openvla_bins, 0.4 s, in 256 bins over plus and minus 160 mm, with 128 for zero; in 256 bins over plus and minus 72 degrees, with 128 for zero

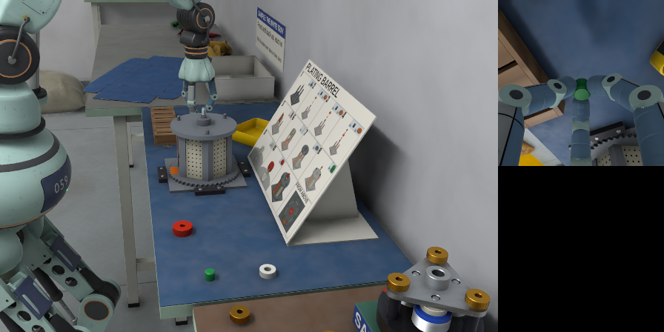R -139 -148 1441, -2 90 43, 72 31 -62, 12, tips 0 -14 146, 13 7 146, -12 7 146. Base. Camera 556, 3 -90 -43

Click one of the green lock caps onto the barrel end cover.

147 95 66 128 116 122 0 128 130 127 125 126 126 131 127 126 128 128 128
